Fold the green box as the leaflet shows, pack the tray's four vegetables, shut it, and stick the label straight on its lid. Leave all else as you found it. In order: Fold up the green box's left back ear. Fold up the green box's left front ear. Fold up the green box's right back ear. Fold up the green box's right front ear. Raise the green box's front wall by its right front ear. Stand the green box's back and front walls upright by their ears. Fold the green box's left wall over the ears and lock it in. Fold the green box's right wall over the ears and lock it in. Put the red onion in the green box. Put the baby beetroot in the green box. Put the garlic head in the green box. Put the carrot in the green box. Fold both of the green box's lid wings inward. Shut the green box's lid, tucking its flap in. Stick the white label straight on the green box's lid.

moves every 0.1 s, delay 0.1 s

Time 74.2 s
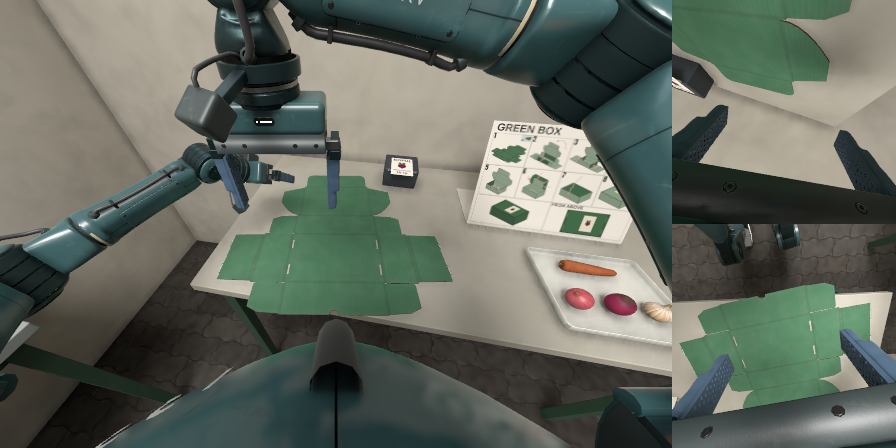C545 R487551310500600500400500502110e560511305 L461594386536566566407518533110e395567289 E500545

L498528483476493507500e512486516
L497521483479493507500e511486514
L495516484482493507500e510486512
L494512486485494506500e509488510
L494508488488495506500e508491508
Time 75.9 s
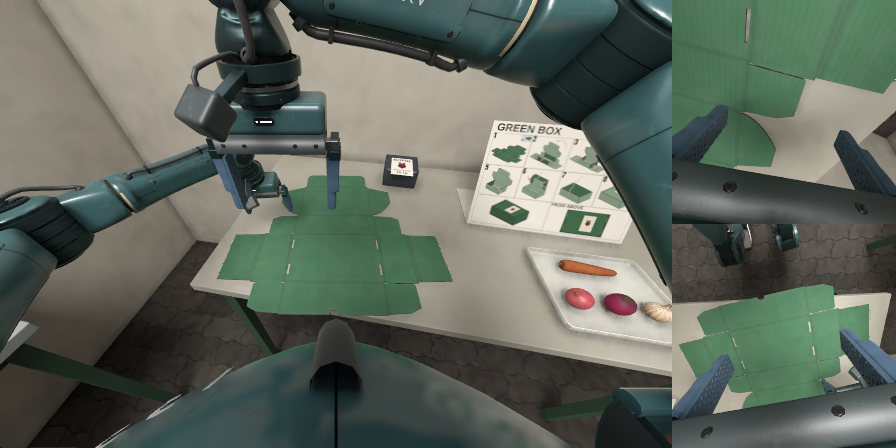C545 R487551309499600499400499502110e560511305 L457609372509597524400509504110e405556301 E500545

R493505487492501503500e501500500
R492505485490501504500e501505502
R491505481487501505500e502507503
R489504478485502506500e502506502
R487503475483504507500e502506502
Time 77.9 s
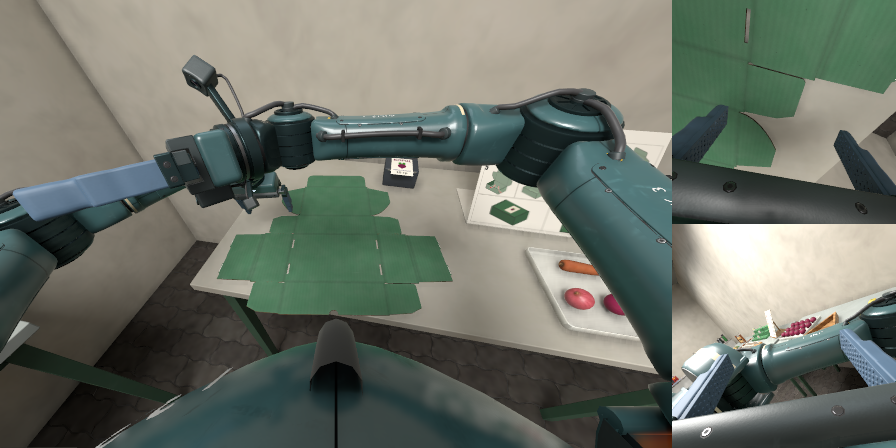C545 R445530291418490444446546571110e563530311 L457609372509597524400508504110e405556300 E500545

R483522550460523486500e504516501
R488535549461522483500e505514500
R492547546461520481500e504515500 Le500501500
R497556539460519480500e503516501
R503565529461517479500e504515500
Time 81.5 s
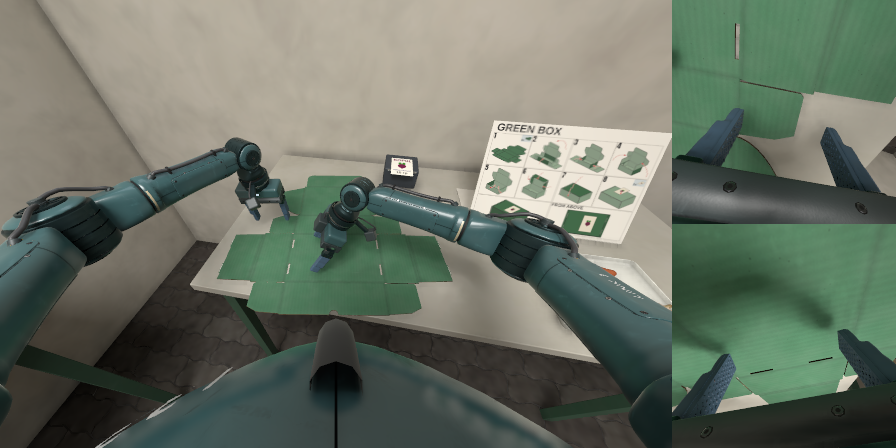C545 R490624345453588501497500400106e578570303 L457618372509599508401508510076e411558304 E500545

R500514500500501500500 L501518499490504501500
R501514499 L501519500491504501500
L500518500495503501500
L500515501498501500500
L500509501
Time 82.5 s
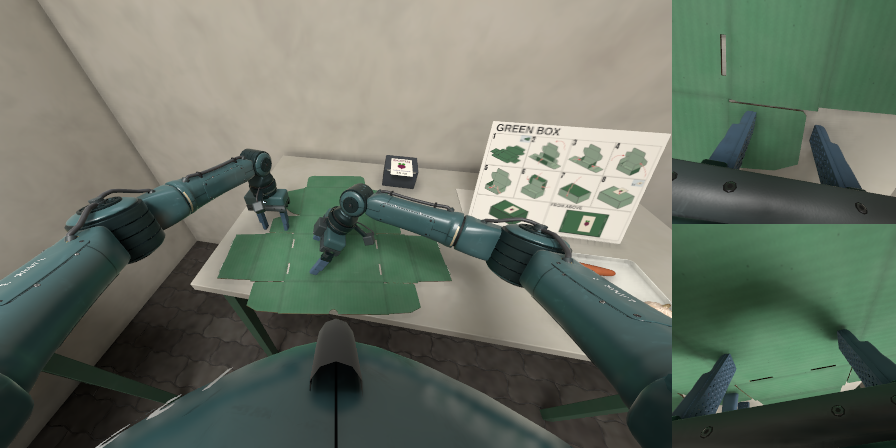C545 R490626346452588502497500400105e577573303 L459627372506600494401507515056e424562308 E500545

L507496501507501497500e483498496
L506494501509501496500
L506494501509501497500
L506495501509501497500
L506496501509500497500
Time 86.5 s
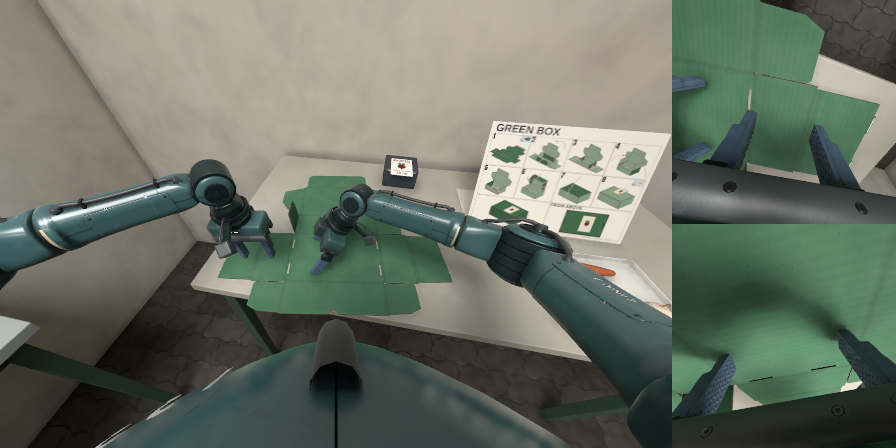C545 R490626346452588502497500400106e577573303 L457611329509599504401509511056e389556288 E500545

L496535469492505501500
L498529484495503501500
L499519496
L501514501
L501512501
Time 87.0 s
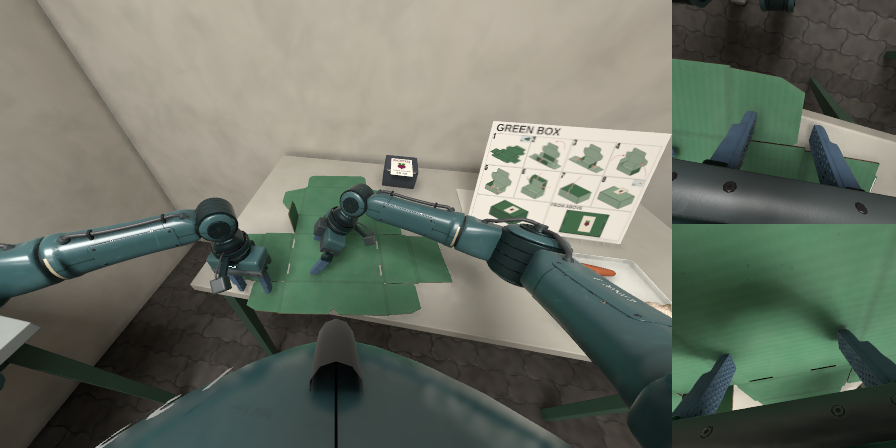C545 R490626346452588502497500400106e577573303 L455625318508600494402508516056e387562284 E500545

L500507501
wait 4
L500502502
hold
hold
L507502502
L513501502
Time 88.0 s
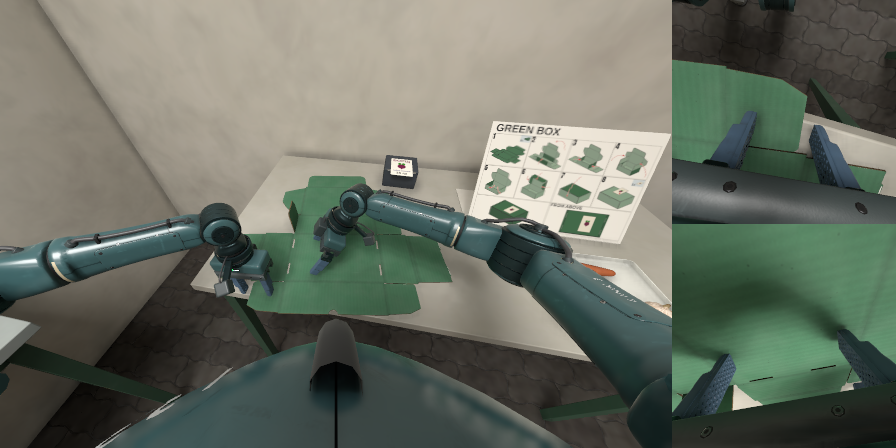C545 R490626346452588502497500400106e577573303 L456627318507600494402508516056e387563284 E500545

L511499502503501499500
L506496501507501498500e496496498
L506495501509501497500
L506495501509501497500
L506495501510501496500
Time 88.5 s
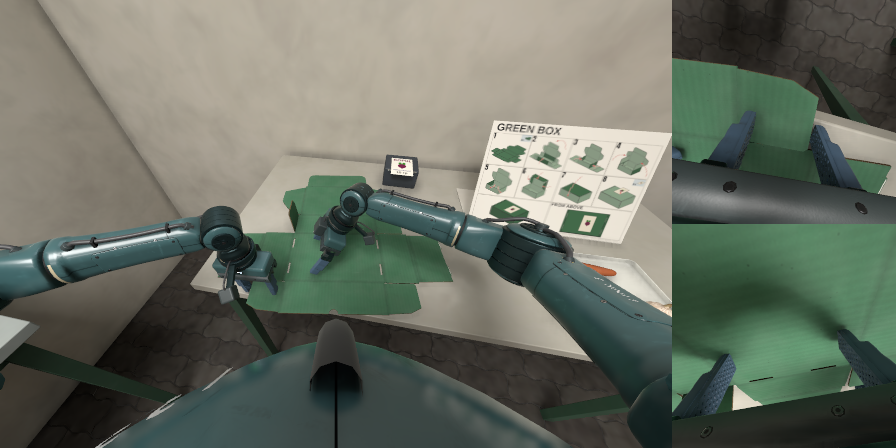C545 R490626346453588502497500400106e577572303 L458625318507600502402507517057e388562284 E500545

L506495501509501496500
L506497501506501497500
hold
hold
L507497502504498497500
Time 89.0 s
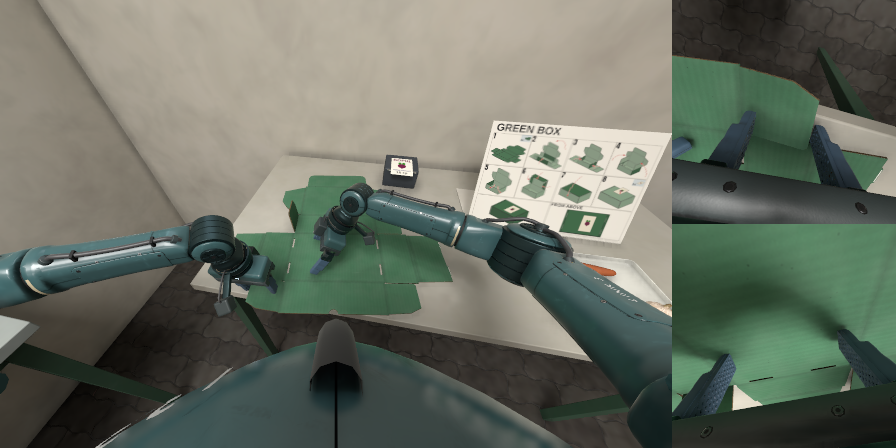C545 R490626346452588502497500400106e577572303 L459623318509598515402506517057e385562281 E500545

L510492503508494497500
L512487504507490497500
L514485504503488498500
L517483503500494498500
L522482501499501497500
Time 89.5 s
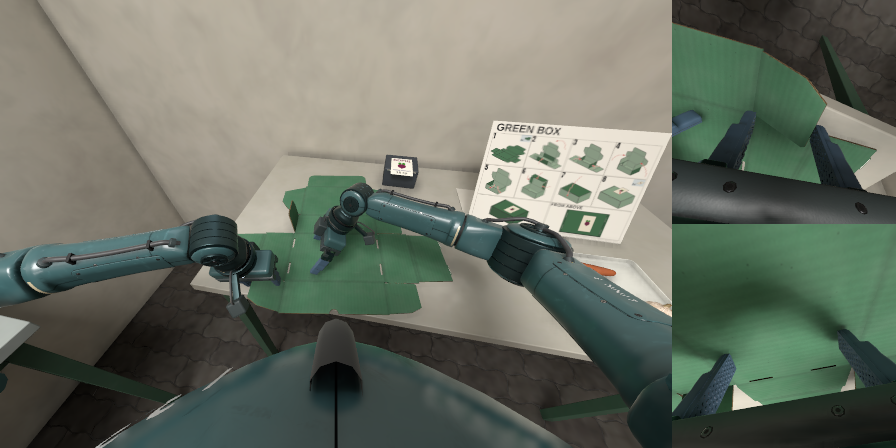C545 R490626346453588502497500400106e577572303 L461618319506597525400506503057e386562283 E500545

L525485500500504497500
L526488500500504498500
L529494499498504494500e515501514
L533500498496503489500e510504508
L532504498495503485500
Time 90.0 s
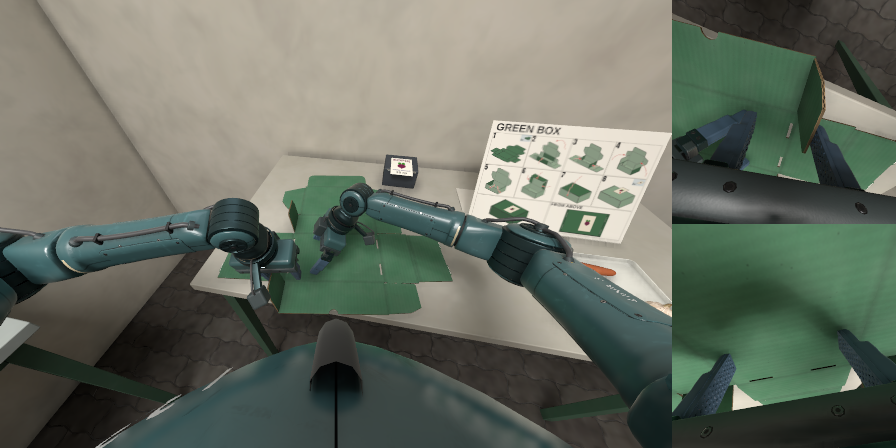C545 R490626346452588502497500400106e577572303 L476610318514596522401513507056e394562291 E500545

L529507498495503484500
L525512499495503483500
L522518500495503483500
L515522501495503483500
R499512498 L507518501496502486500
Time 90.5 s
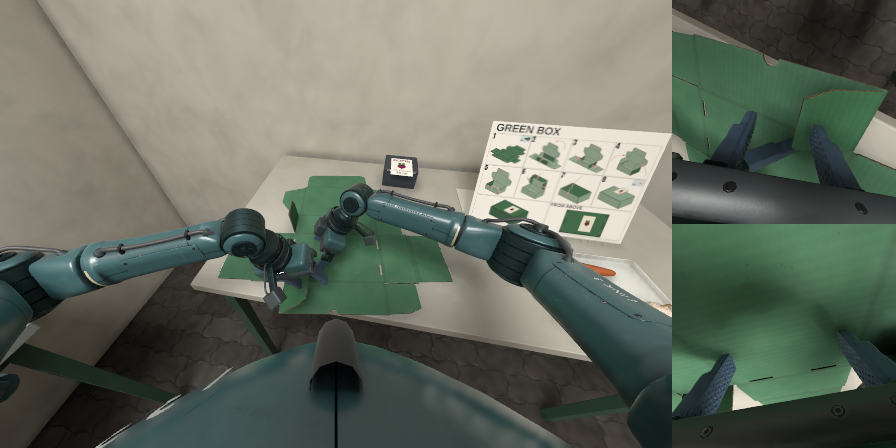C545 R490626346452588502497500400106e577572303 L490616316541590512409540510056e395569289 E500545

R500500499 L494493502501500502500
R503488500499502499489e505490503 L485467504505501515512
R521478507495512497500 L486459509505511510500
R542475514490522493480 L491467512504523500516
R550478517488526492500 L500485515506528498500
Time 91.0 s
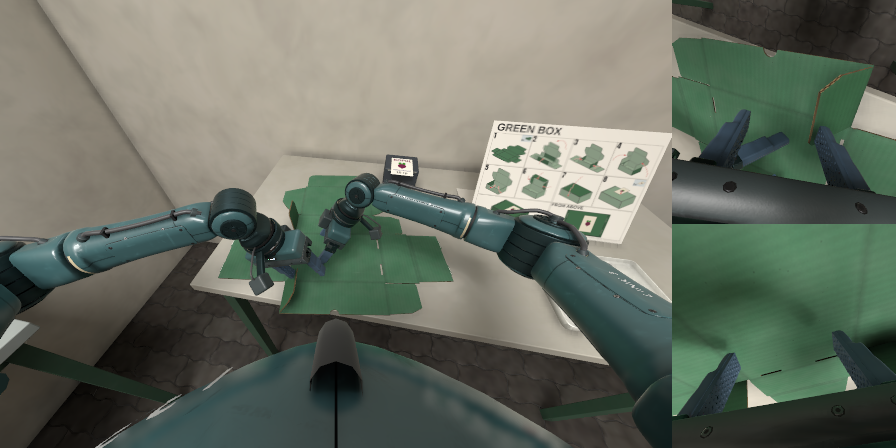C545 R496620347456590503484495401091e580569303 L487607318542591509411539523072e394565289 E500545

R550480518488527492491 L509498517510528499507
R546487518489527492500 L515506517512528500500
R540495517491527492494 L516508517513528500507
R536500517492528491500e506488501 L516509517514529500500
R535503517492528491494 L516509517514528500507
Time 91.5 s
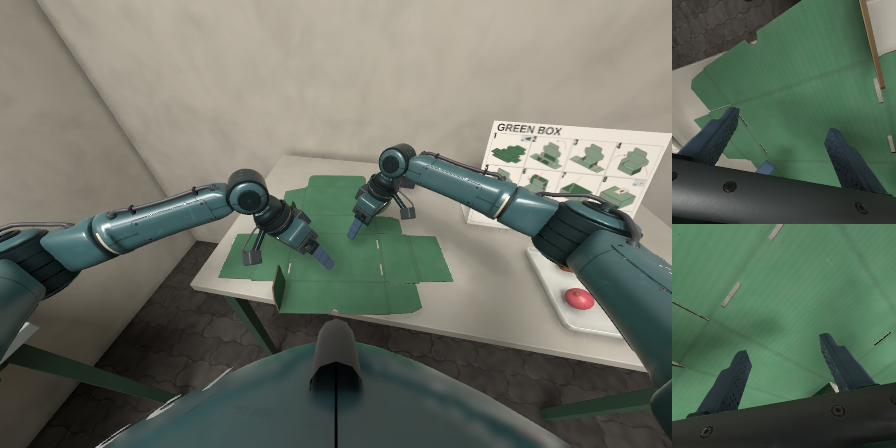C545 R522613356471596502436482425071e590561302 L493607327546589502438531572089e399564294 E500545

R535503517492528492500 L516508517513528500500
R535503517492528492494 L517509518513528500506e520499513
R535503517492528491500 L520511518512527500500
R534506516492526491497 L524513519512525500504
R531517513494522493500 L533518522511521500500
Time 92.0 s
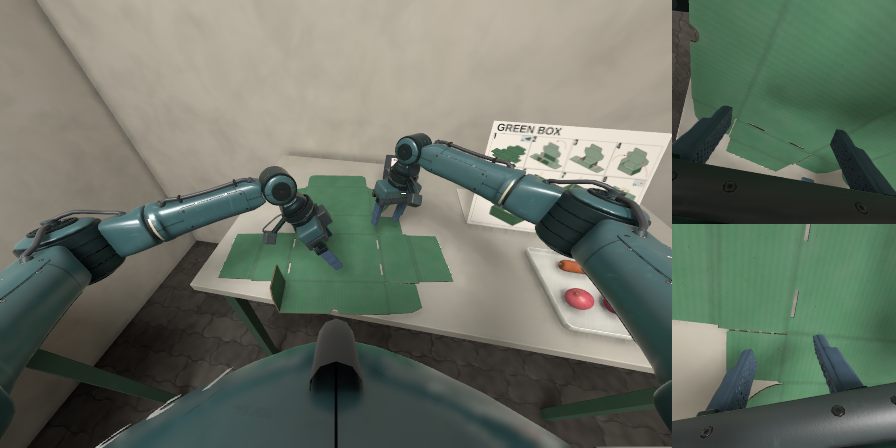C545 R539614364485599499407486467059e589557303 L502611336547588499479513597102e410565301 E500545

R524526510496516495500 L539523523509516500500
R514526505498508498500 L527525514505509500500
R504518501 L509525505
R499508500 L500525500501500500500
R499503500 L499523500
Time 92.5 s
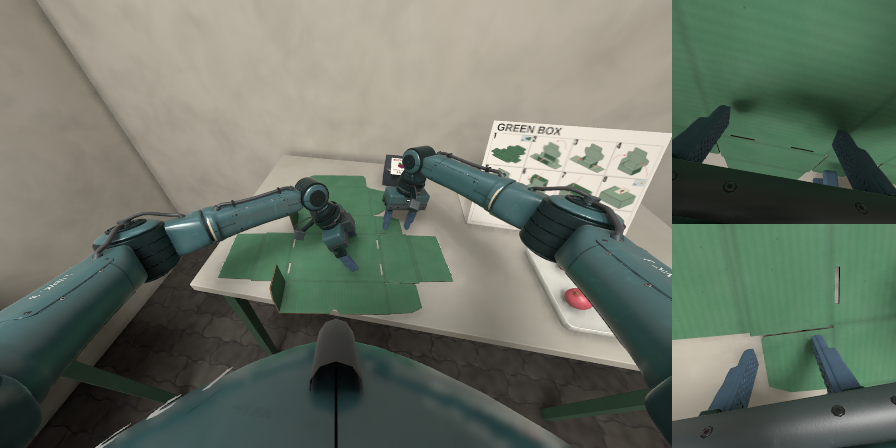C545 R550625368491599494401491492056e586560304 L516625345547588498504500600106e427571305 E500545

R499506500 L499515500
R499512501
R500510502
R500505502
hold
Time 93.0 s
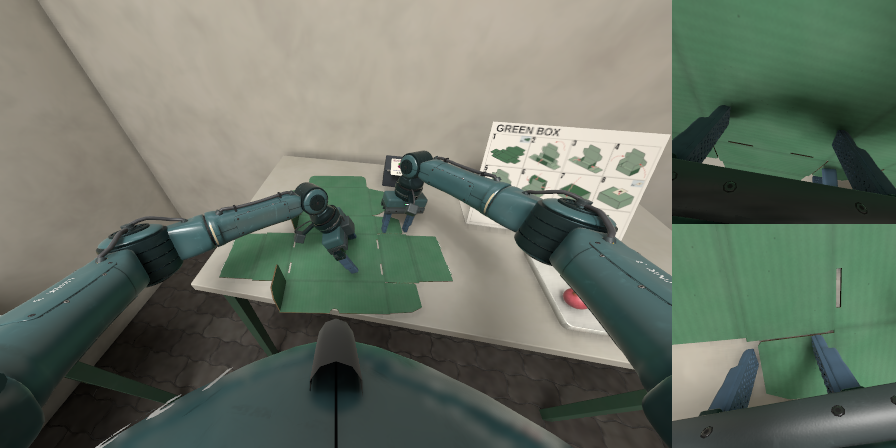C545 R550627369492600495401491492056e585562305 L516626345548588498504500600106e428572305 E500545

hold
R494503503
R488501504
R489499504503499501500
R491496503507499502500 L500515499
R492494501509499503500e520498493
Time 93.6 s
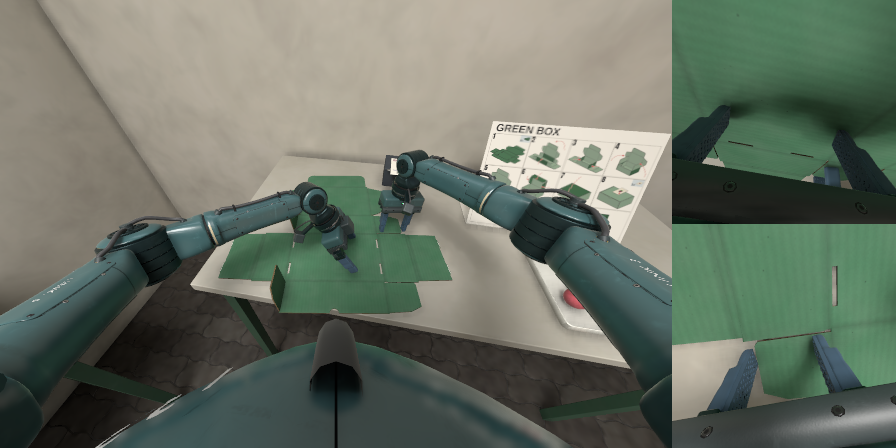C545 R548627369493600495401493493058e583561305 L516626345548588498504500600106e427572305 E500545

R492495501510499504500e521496493
R492495501510499503500e518498493
R493495501509498503500
R493498501505498503500
R493500501
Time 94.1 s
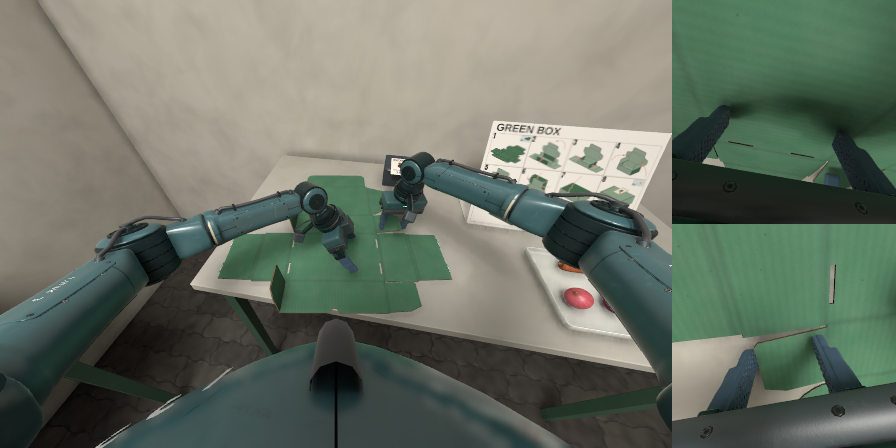C545 R548624369492599514401493491058e594560301 L516625346548588498504500600106e427572305 E500545

R493500501
hold
R493499501501499502500
R492496503505501503500
R491492505508504503500
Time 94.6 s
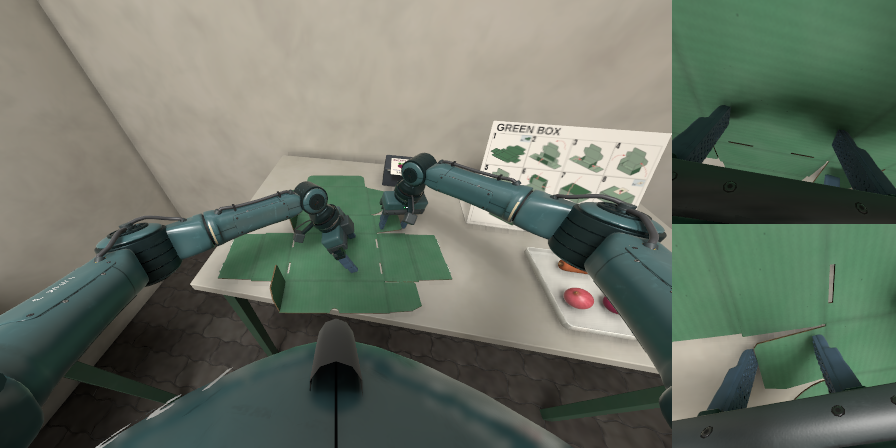C545 R547623369492598516401493492058e594560301 L516625345548588498504500600106e427572305 E500545

R490488506506508502500
R488485506503511502500
R484482505
R479481503500499501500
R474483504500496501500
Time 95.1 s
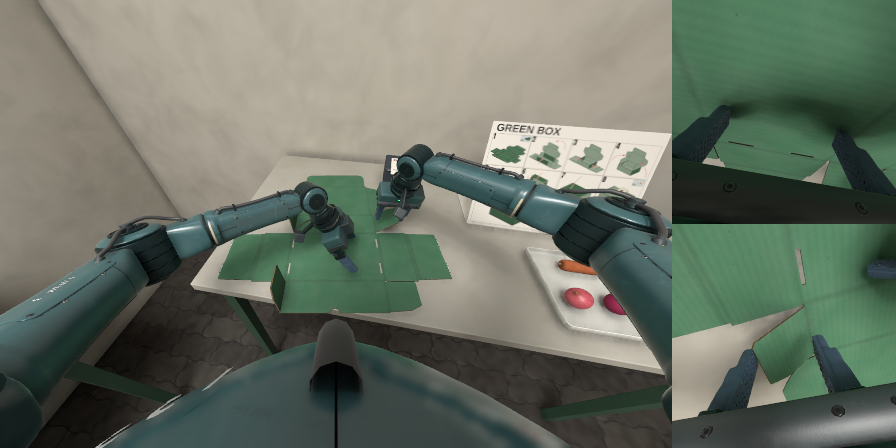C545 R544616371494597525400493505057e595558301 L516625346548588498504500600106e428572305 E500545

R473488505500496502500
R471494505498496507500
R468500504496497511500
R468505503495497514500e487506503
R470508502495497516500
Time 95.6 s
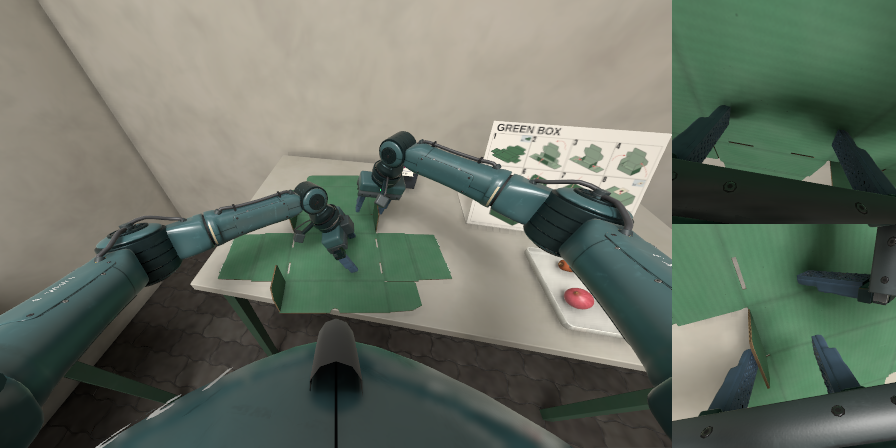C545 R529610373484596521401484499056e586557305 L516625346548588498504500600106e428572305 E500545

R474513502496497517500
R478518501496497517500
R485521501495498517500
R492519501496498514500
R504499501500500500500
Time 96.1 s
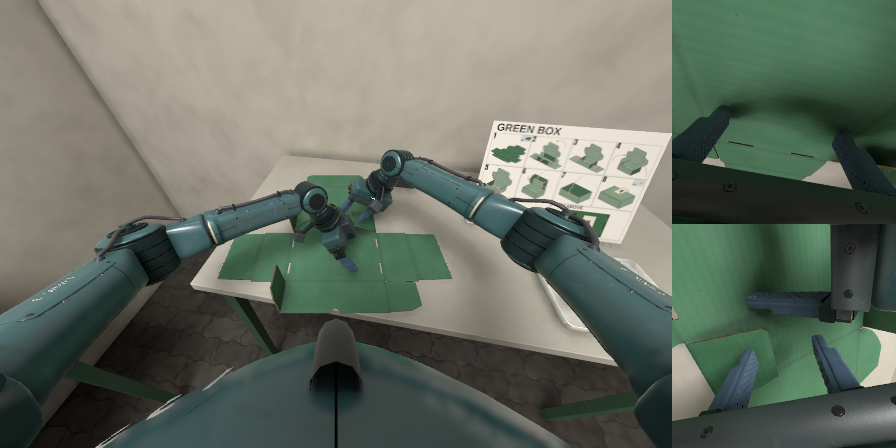C545 R515618374452587511412452496056e581566304 L516625346548588498504500600106e428572305 E500545

R516476500505502486500
R530468498506503484500
R540472495505502488500e532477494
R546476490505502491500
R545481483504501492500
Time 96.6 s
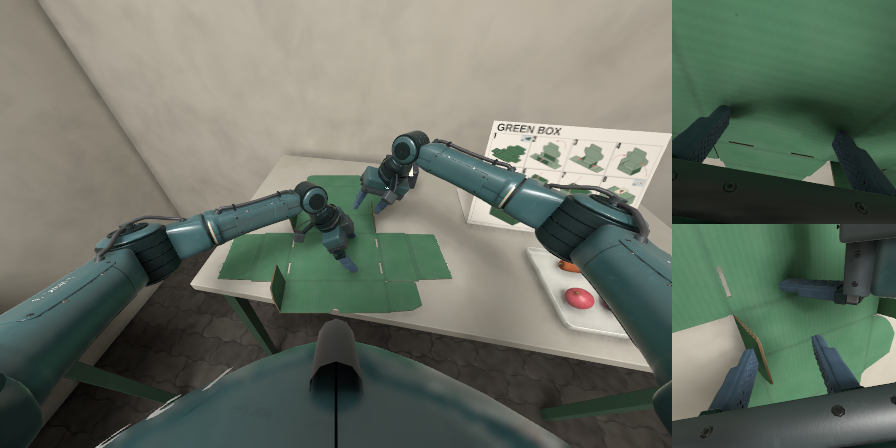C545 R529606371469593520405470496056e590559303 L516625345548588498504500600106e428572305 E500545

R535493470500501492500
R525503457496501492500
R518509451494502492500
R516510449494501492500e521498483
R514513449492499493500e519497484
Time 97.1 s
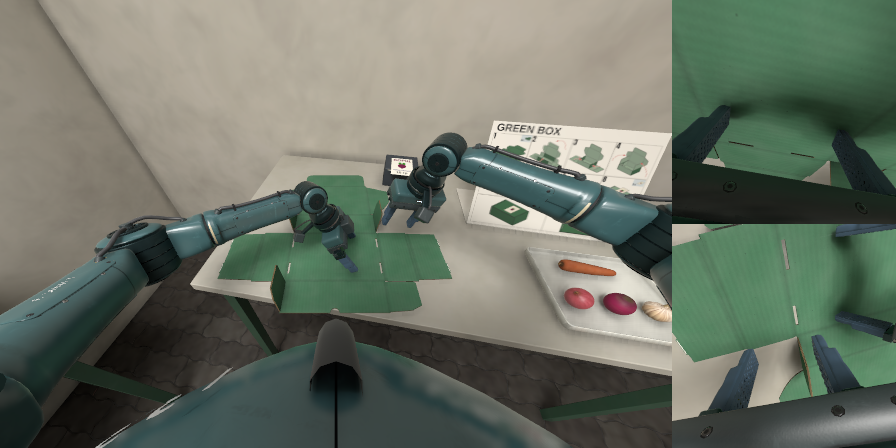C545 R544604350484597518401484499056e608555293 L516625346548588498504500600106e428572305 E500545

R512516449490497495500
R510520450489495497500
R508523451488494498500
R505529459489494498500
R503535468492495499500
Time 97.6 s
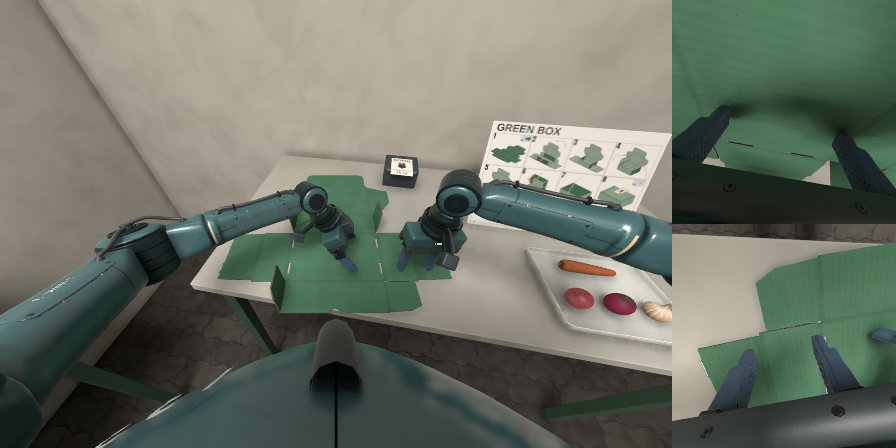C545 R549612324491600502401491495056e617556284 L516625346548588498504500600106e428572305 E500545

R501528484496497500500
R500520496498499500500
R499516501
R500515501
R500509501
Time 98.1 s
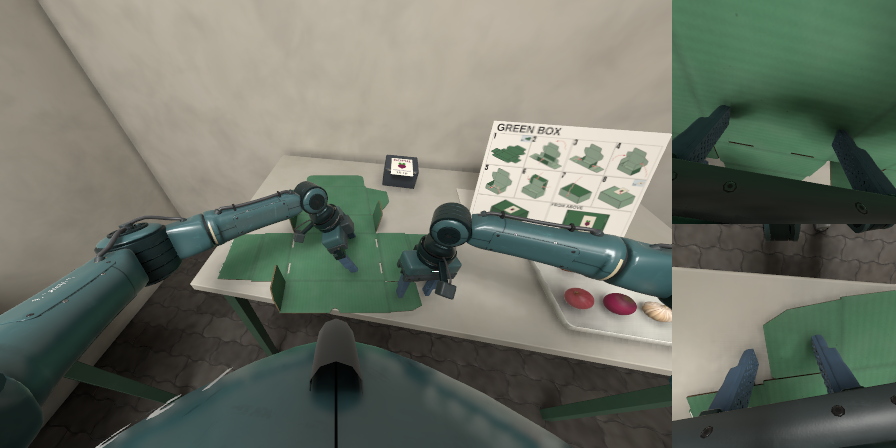C545 R549626315492600494401491491056e618562281 L516625346548588498504500600106e428572305 E500545

hold
hold
R493503502
R487501503500499501500e492500509
R488499502503499502500
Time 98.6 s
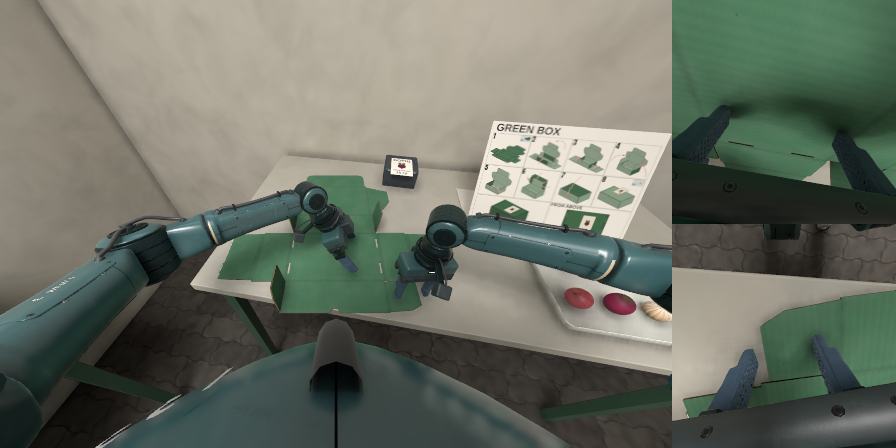C545 R548627316493600495401493491057e616563282 L516625346548588498504500600106e428572305 E500545

R494496502506500502500
R495494502508499503500
R495494501510499503500
R495495502510499503500
R495496501509499503500
